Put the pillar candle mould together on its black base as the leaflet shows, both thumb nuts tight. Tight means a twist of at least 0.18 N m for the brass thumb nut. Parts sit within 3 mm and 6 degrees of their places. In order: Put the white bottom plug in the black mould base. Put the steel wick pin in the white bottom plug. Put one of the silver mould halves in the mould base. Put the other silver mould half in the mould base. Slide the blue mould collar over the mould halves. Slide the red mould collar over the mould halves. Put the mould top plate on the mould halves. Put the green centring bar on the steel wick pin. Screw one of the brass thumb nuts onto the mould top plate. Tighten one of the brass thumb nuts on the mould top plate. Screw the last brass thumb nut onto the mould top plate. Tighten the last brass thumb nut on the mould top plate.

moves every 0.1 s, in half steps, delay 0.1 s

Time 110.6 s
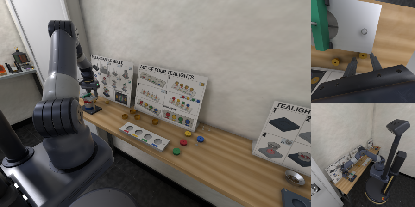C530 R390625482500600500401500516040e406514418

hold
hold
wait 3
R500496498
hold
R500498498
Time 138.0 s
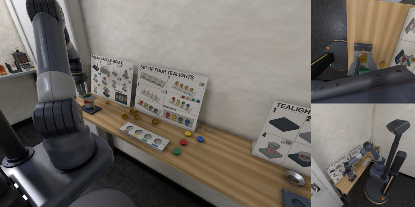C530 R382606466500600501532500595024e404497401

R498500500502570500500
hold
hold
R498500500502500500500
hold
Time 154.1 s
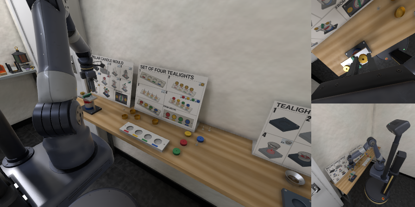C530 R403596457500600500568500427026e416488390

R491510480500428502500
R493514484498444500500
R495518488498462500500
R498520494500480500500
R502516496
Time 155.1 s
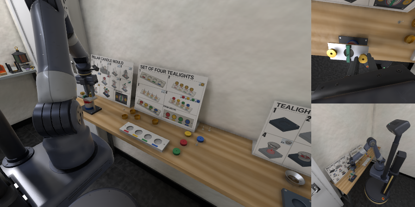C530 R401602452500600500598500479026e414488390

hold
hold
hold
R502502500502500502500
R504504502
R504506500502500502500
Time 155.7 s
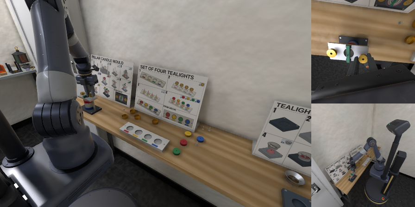C530 R401603452500600501598501480026e414488390

R502508500
R502508498
R502508498
hold
R502498498
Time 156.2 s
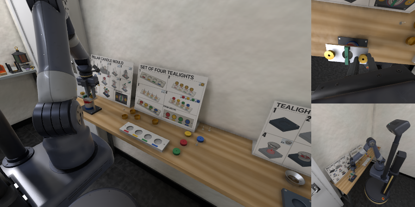C530 R402605453499600501598501480026e414489391

R500498498
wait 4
R500498498500550500500
R500498498500600500500
R500498498500622500500
R500498498500622500500
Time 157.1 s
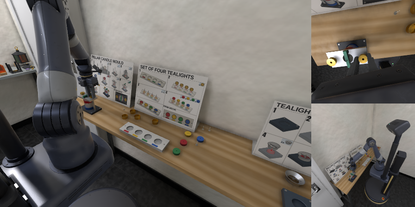C530 R402605453499600501585501447026e414489391

R500498498500620500500
R500498498500620500500
R500498498500622500500
R500498498500622500500
R500498498500620500500
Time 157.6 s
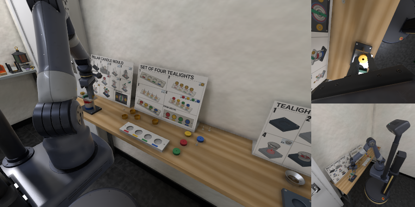C530 R402605453499600501489501401026e414489391

R500498498500620500500
R500498498500622500500
R500498498500620500500
R500498498500618500500
R500498498502620500500
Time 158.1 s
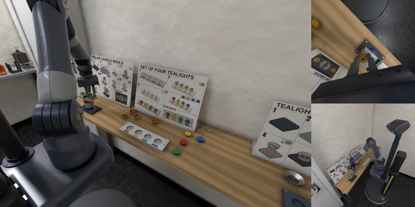C530 R402605453499600501405500468026e414489391

R500498498502620500500
R500498498500618500500
R500498498500618500500
R500498498500622500500
R500498498500620500500
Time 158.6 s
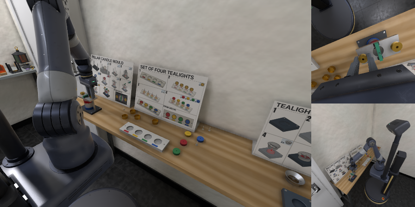C530 R402605453499600501430498571026e414489391

R500498498500620500500
R500498498500620500500
R500498498500622500500
R500496498500620500500
R500498498500612500510
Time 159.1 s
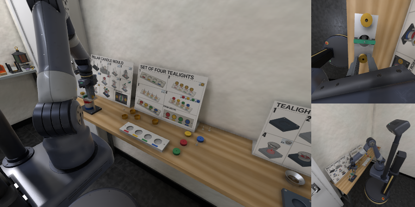C530 R402605453499600501533499594026e415489391

R500498498500570500506
R500496498500518500500
R500498498500454500500
R502498498500406500500
R502500498500384500500
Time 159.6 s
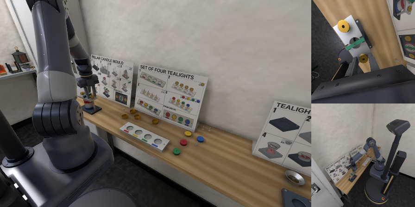C530 R401605453499600501566500575032e414489391

R502498498500380502500
R502498498500380502500
R502498500500378500500
R500500500500378500500
R500500498500380500500
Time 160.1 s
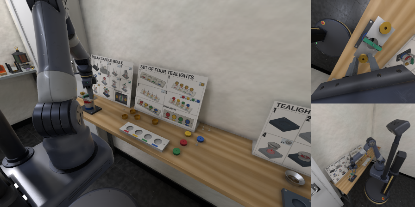C530 R401605453499600501463498593032e415489391

R502498498500382500500
R502498498500380500500
R502498498500382500500
R502498498500380500500
R500498498500378502500
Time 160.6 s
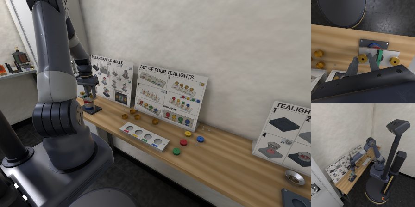C530 R401605453499600501400499508032e414489391

R500500498500380502500
R502500498500378500500
R502500498500380500500
R502498498500380500500
R502498498502380500500
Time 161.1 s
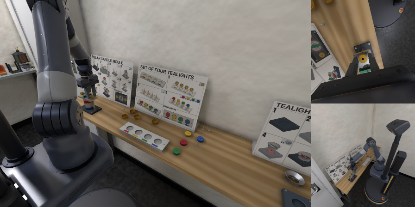C530 R401605453499600501450500413032e415489391

R500498498502380500500
R500498500500380500500
R502498500500380500500
R502500498500380500500
R502500498500380500500
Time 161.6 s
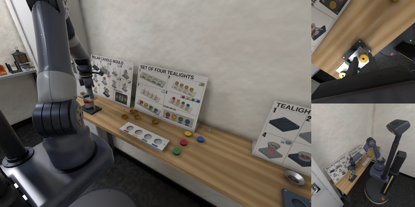C530 R401605453499600501556502417032e414489391

R500498498500388500468
R502498498500428500500
R502498498500484500500
R500498500502546500500
R500498500502594500500
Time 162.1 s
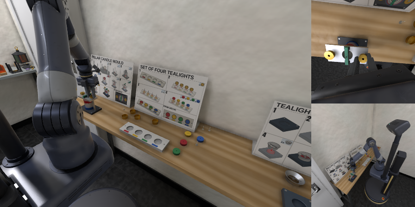C530 R401605452499600501596501473025e414489391

R500498500500616502500
R500498500500624502500
R500498500500622500500
R500498500500620500500
R500498498502622500500
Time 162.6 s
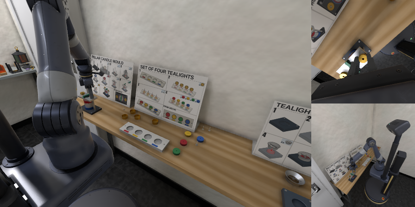C530 R401605453499600501533501406024e414489392

R502498498500620500500
R502498498500618500500
R500498498500620500500
R500498498500620500500
R500498498500620500500
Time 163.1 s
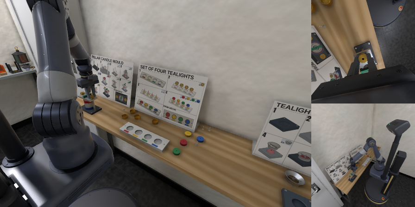C530 R401605453499600501429500430024e415489391

R500498498500620500500
R500498498500620500500
R500498498500620500500
R500498498500622500500
R500498498500622500500
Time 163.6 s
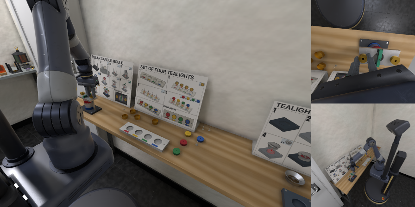C530 R402605453499600502405498533024e415489391

R500498498500622500500
R498500498500622500500
R498500498500620500500
R498500498500620500500
R498500498500620500500
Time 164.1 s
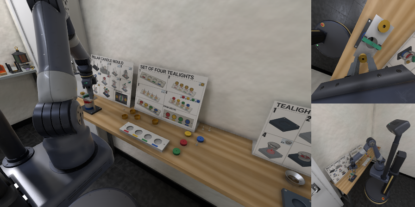C530 R402605453499600502489498599024e415489391

R498500498500620500500
R498500498500612500500
R498500498500570500500
R498500500500526500500
hold
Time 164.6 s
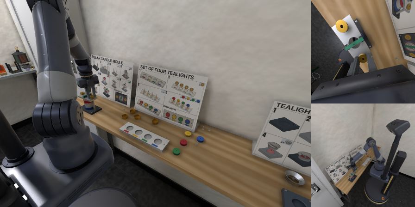C530 R402605452499600501576500565024e414489391

hold
R500498498500500500500
hold
hold
hold
R502498498500500500500
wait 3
R500498498500500500510
R500498498500498500508
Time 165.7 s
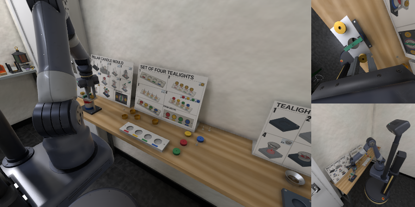C530 R402605452499600501578500563024e415489391

R500498500500490500500
R500500500500450500500
R500500498500406500500
R500498498500384502500
R502498498500380502500
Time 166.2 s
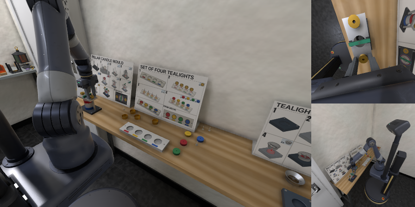C530 R401605453499600501540499592032e414489392

R502500498500380500500
R502500498500380500500
R500498498500380500500
R502498498500380500500
R502498498500378500500
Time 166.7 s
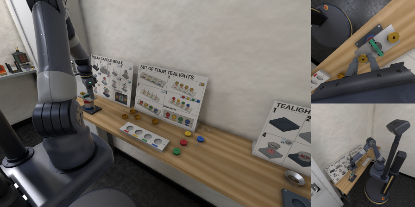C530 R401605453499600501435498576032e414489392

R502500500500378502500
R500500500500382502500
R500498498500380500500
R500498498500380500500
R502498498500378500500
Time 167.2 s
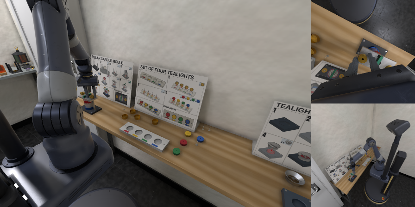C530 R401605453499600501403499475032e414489392

R502500498500378500500
R502498498502380500500
R502498498500382500500
R502498498500378500500
R500500500500380500500
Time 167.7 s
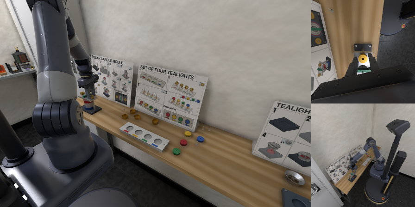C530 R401605453499600501482501402032e414489391

R500500498500380500500
R502498498500382500500
R502498498500380502500
R502498498500380502500
R502498498502388500468
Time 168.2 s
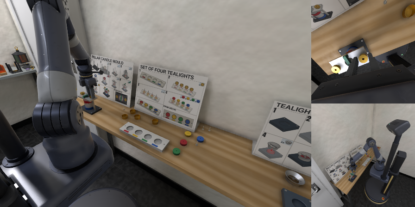C530 R401605453499600501580502441032e414489392

R502498498502428500500
R500500498500482500500
R500500500500546500500
R500500500500596500500
R500500500500618500500
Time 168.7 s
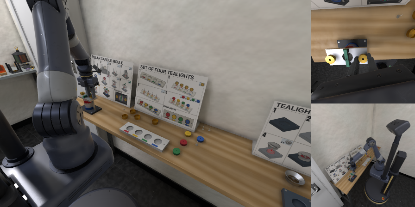C530 R401605453499600501590501456026e414489391

R500500498500620500500
R500500498500620500500
R500500498500622500500
R500500498500620500500
R500500498500620500500
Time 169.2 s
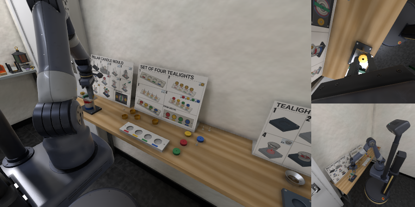C530 R401605453499600501500501400025e414489392

R500500498500620500500
R500500498500622500500
R500500498500622500500
R500500498500622500500
R500500498500620500500
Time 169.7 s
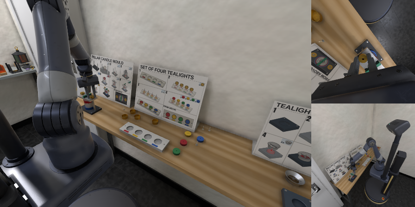C530 R401605453499600501410500456025e414489392

R500500498500622500500
R500500498500622500500
R500500498500622500500
R500500498500620500500
R500500498500620500500
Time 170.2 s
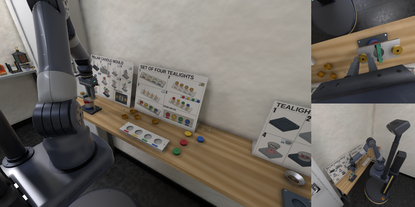C530 R402605453499600501422498562025e415489392

R500500498500622500500
R500500498500620500500
R500500498500620500500
R500500498500622500500
R500500498500620500500
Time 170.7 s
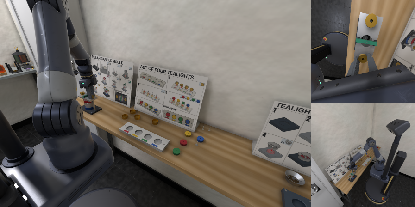C530 R402605453499600501523499597025e415489392

R500500498500612500500
R500500498500572500500
R500500498500526500500
hold
hold
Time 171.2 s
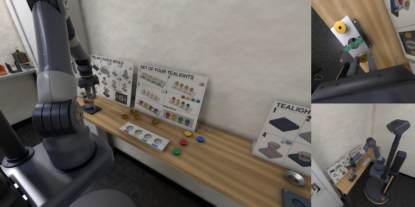C530 R402605453499600501577500564025e415489392

R500500498500500500510
R500500498500492500507
R500500500500450500500
R502498500500404500500
R502498498500384500500
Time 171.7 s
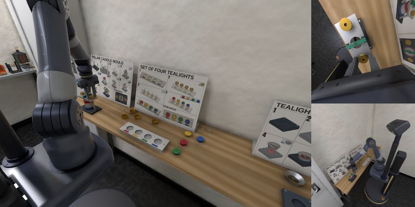C530 R401606453499600501559500581032e414489392

R502498498500382502500
R500498498500382502500
R500498498500382500500
R500498498502378500500
R502500498500380500500
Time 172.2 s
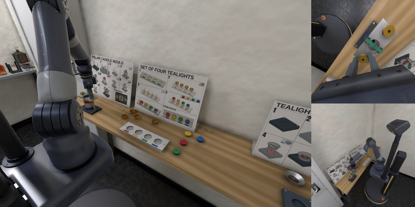C530 R401605453499600501454499589032e414489392

R504500498500378500500
R502500500500378500500
R502498498500380500500
R500498498500380500500
R500498498500380500500
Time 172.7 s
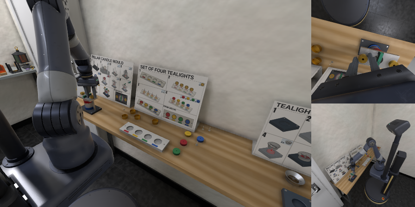C530 R401605453499600502400499497032e414489392

R500498498500378500500
R502500498500380500500
R502500498500378500500
R502498498500382500500
R502498498500382500500
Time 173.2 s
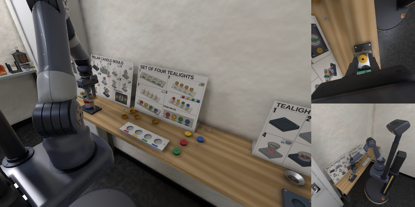C530 R401606453499600501461501408032e414489392

R502498500500380500500
R500500500500378500500
R500500498500380500500
R502498498500382500500
R502498498500380500500
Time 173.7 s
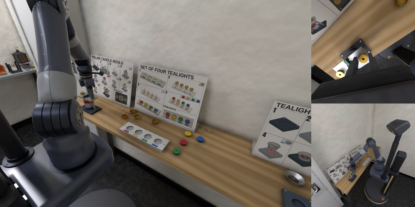C530 R401606453499600501565501424032e414489392

R502498498500386502468
R500498498500428502500
R502498498502482500500
R500498500502546500500
R500498500500596500500
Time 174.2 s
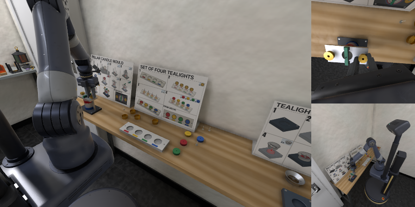C530 R401606452499600501594501465026e414489392

R500498500500616500500
R500498500500622500500
R500498500500620500500
R502498500500620500500
R502498498500622500500
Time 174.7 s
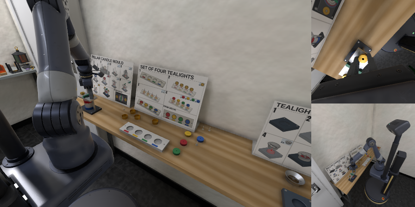C530 R401606453499600501522502402026e414489392

R502498498500620500500
R502498498500620500500
R502498498500622500500
R502498498500620500500
R500498498500620500500
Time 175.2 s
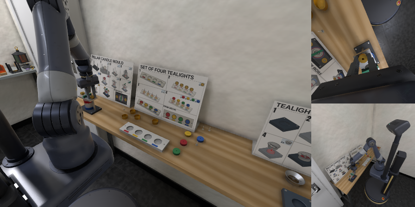C530 R401606453499600502421500438026e415489392

R500498498500620500500
R500498498500620500500
R500498498500622500500
R500498496500620500500
R500500498500622500500
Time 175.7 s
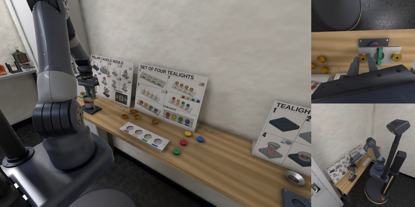C530 R402606453499600502410498544026e414489392

R500500498500620500500
R500500498500618500500
R498500498500622500500
R498500498500620500500
R498500498500622502500
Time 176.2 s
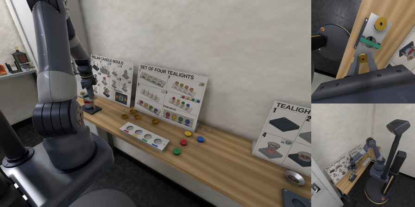C530 R402606453500600502501498600026e414489392

R498500498500620502500
R498500498500612502500
R498500500500570500500
hold
hold
